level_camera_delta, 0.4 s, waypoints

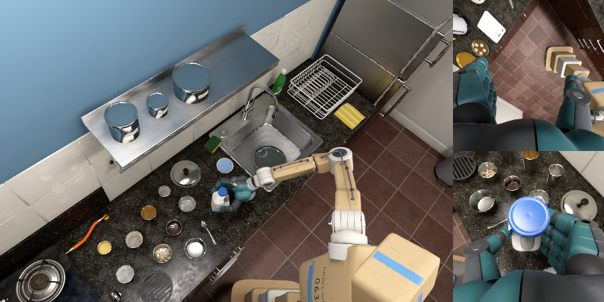R 156 1454 593, -64 76 -11, -17 0 99, 63, tips 0 -50 180, 43 39 184, 14 39 184, -14 39 184, -43 39 184. L 171 881 -511, 0 100 0, 1 0 100, 156, tips 0 97 180, 43 -93 183, 14 -93 183, -14 -93 183, -43 -93 183. Camera 1616, 10 85 51, 99 -12 0

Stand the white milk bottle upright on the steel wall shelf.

R425367487501526500485t500528493i500487497m500487497r500487497l500487497 L501500499
